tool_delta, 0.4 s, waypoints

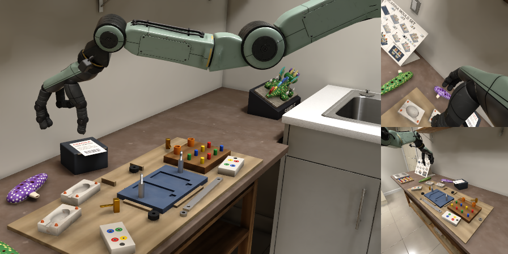R -292 405 1128, 1 100 0, -94 1 33, 80, tips 20 7 149, 31 106 150, 8 106 150, -13 48 80. Base. Camera 1477, 2 33 94, 100 -5 0

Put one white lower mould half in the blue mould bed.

R500501598500500500501t500500500i500500500m500500500r500499499
